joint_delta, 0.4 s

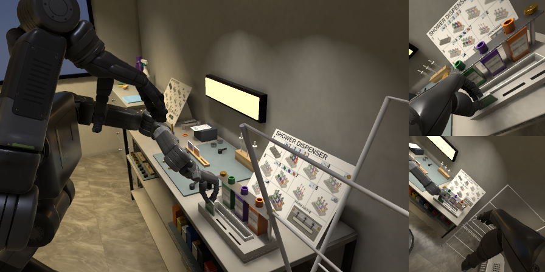R joints 107 67 -38 103 -75 116 -162, 322 -344 548, 0 0 -100, 89 45 0, 96, tips 15 -12 123, 21 106 124, 4 106 125, -13 107 122, -28 104 102. L joints 71 18 -89 92 31 -91 99, 523 44 93, 4 0 -100, -92 -38 -4, 1, tips 15 -39 124, 23 -54 126, 6 -55 125, -10 -43 56, -22 -42 51. Torso joints 306. Base. Camera 410 -915 736, 10 92 -37, 99 -11 -2

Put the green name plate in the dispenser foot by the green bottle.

Rt500500500 L494493494492489498506499t501488496i499507497m500506497r500500500l501501501 B500500500
